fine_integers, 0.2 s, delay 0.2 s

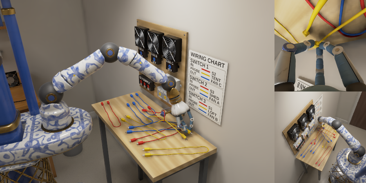R 692 -179 37, 28 -37 -89, 81 58 1, 6, tips 0 -23 145, 4 1 147, -6 1 147. Base. Camera 179 -1123 771, 23 87 -44, 96 -28 -4
69169,-17942,3668,12318,23988,-2856,630,0,-2299,14525,447,52,14658,-584,120,14684,0,0,0

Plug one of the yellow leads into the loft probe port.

65163,-15663,8207,8977,25358,-2027,2814,0,242,13114,-2967,-1755,11241,2938,-1698,11273,-19,-12,1
